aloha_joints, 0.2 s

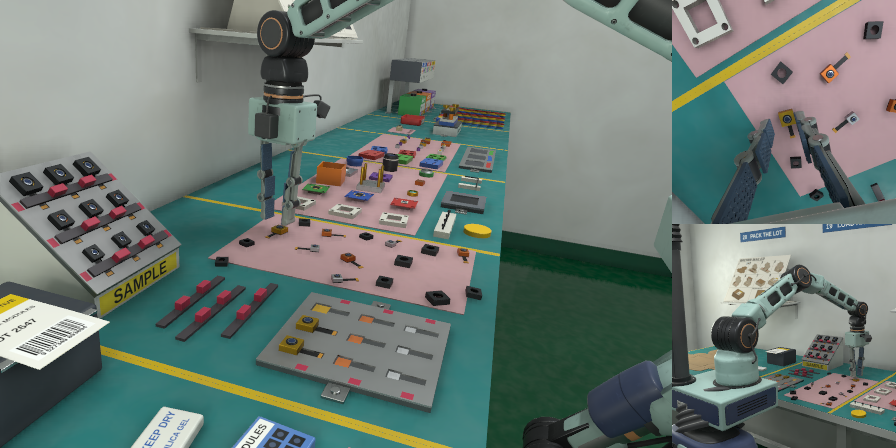R joints -7 60 -24 62 24 63 85, 674 -60 42, 1 0 -100, -98 22 -1, 31. Torso joints 308. Base. Camera 330 708 330, 28 -90 -34, -94 -32 8
[-0.116, 1.047, -0.427, 1.074, 0.419, 1.093, 1.484, 0.23, 0.308, 0.000, 0.000, 0.000]

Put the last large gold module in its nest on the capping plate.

[-0.120, 1.039, -0.427, 1.095, 0.418, 1.081, 1.477, 0.23, 0.308, 0.000, 0.000, 0.000]
